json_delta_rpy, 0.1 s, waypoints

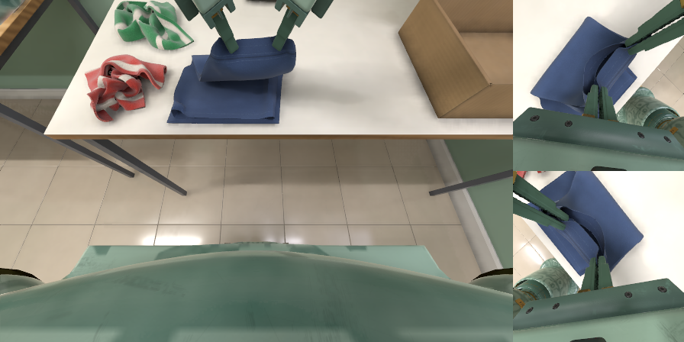R 585 -48 139, 16 30 -94, 90 -44 2, 3. L 580 52 138, 15 -30 -94, -89 -46 0, 5. Base. Head 0 69. Camera 220 0 361, 36 0 -93, 0 -100 0

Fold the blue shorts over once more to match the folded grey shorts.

{"right": {"position": {"x": 1.2, "y": -0.3, "z": -0.6}, "rotation": {"roll": -0.1, "pitch": 0.2, "yaw": 0.0}}, "left": {"position": {"x": 1.5, "y": 0.3, "z": -1.1}, "rotation": {"roll": -0.3, "pitch": 0.3, "yaw": -0.2}, "grip": 0.00}, "base": {"forward": -3.3, "left": 0.0, "turn_left": 0.0}, "head": {"pan": 0.0, "tilt": -0.1}}
